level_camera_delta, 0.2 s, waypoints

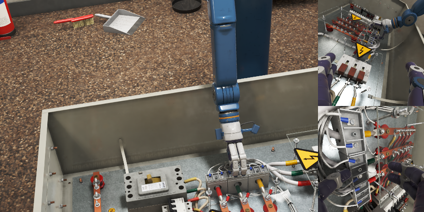R 130 1057 990, 7 79 -61, 9 -61 -79, 64, tips 0 -44 138, 12 38 139, -12 38 139. L 491 886 1058, -84 52 -14, -34 -31 89, 126, tips 0 75 145, 12 -74 147, -12 -74 147. Camera 1668, -6 62 78, 100 9 0

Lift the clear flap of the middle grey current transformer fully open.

R501494494498500499486t500507500i500500500m500500500 L500500499
